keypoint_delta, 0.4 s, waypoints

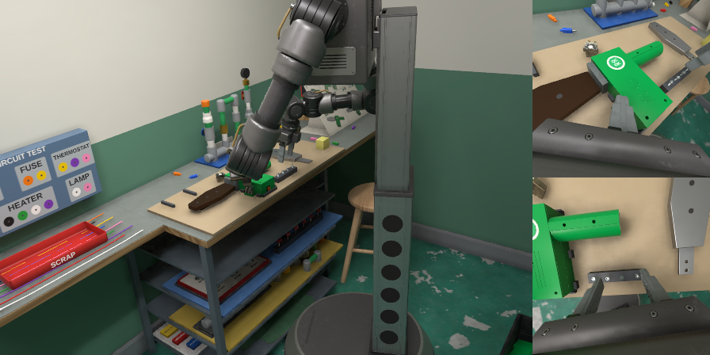R 19 704 1745, -20 97 12, 51 0 86, 64. L -132 718 1582, -7 64 77, 100 0 9, 0. Base. Camera 797, -3 41 91, 100 8 0

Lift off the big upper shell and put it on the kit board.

R409500443482501473535501523 L501509499498500500498500499 B500500500
